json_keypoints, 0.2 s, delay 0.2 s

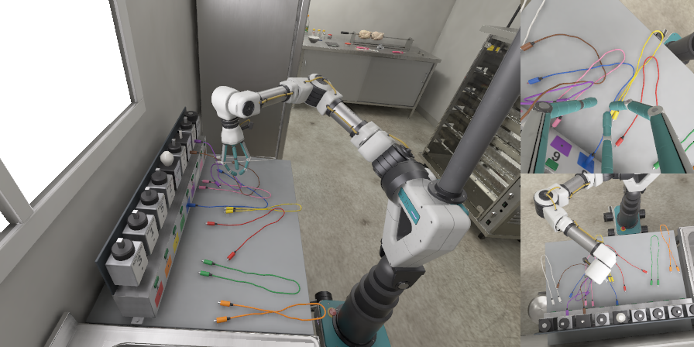R 579 -282 156, -16 -1 -99, -18 98 1, 19, tips 0 -26 199, 9 5 199, -9 5 200. Base. Camera 533 520 781, -4 -79 -61, -100 -2 9
{"arm": {"points": [598.2, -279.7, 274.7, 583.0, -300.6, 155.9, 575.8, -262.4, 156.5], "thumb": [0.0, -26.3, 199.2], "index": [9.1, 5.2, 199.4], "middle": [-9.5, 5.3, 200.0]}, "base": [0.0, 0.0, 0.000]}

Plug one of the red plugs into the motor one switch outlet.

{"arm": {"points": [596.6, -279.3, 228.1, 553.1, -305.8, 117.7, 546.0, -267.3, 118.2], "thumb": [0.0, -26.5, 198.6], "index": [9.4, 5.3, 199.8], "middle": [-9.1, 5.4, 200.1]}}
